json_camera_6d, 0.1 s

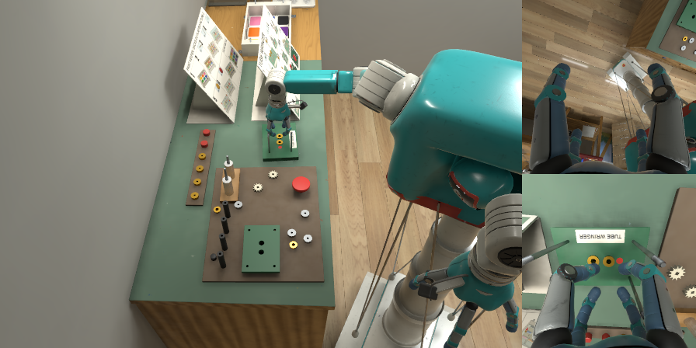R 64 -160 1522, 7 63 78, -70 59 -42, 39, tips 0 -26 123, 27 0 123, 0 26 123, -27 0 123. L 313 203 662, 6 63 77, -87 -34 35, 126, tips 0 73 123, 73 0 123, 0 -73 123, -73 0 123. Base. Camera 1165, -6 -63 -77
{"right": {"position": [0.064, -0.160, 1.522], "rotation": [0.715, 0.513, -0.475, -0.696, 0.586, -0.416], "gripper": 0.039, "thumb": [0.000, -0.026, 0.123], "index": [0.027, 0.000, 0.123], "middle": [0.000, 0.026, 0.123], "ring": [-0.027, 0.000, 0.123]}, "left": {"position": [0.313, 0.203, 0.662], "rotation": [-0.483, 0.694, -0.534, -0.874, -0.341, 0.347], "gripper": 0.126, "thumb": [0.000, 0.073, 0.123], "index": [0.073, 0.000, 0.123], "middle": [0.000, -0.073, 0.123], "ring": [-0.073, 0.000, 0.123]}, "base": [0.000, 0.000, 0.000]}

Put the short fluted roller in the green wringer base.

{"right": {"position": [0.055, -0.184, 1.486], "rotation": [0.709, 0.518, -0.479, -0.702, 0.581, -0.411], "gripper": 0.040, "thumb": [0.000, -0.026, 0.123], "index": [0.027, 0.000, 0.123], "middle": [0.000, 0.026, 0.123], "ring": [-0.027, 0.000, 0.123]}, "left": {"position": [0.314, 0.204, 0.662], "rotation": [-0.483, 0.694, -0.534, -0.874, -0.341, 0.347], "gripper": 0.126, "thumb": [0.000, 0.073, 0.123], "index": [0.073, 0.000, 0.123], "middle": [0.000, -0.073, 0.123], "ring": [-0.073, 0.000, 0.123]}, "base": [0.000, 0.000, 0.000]}
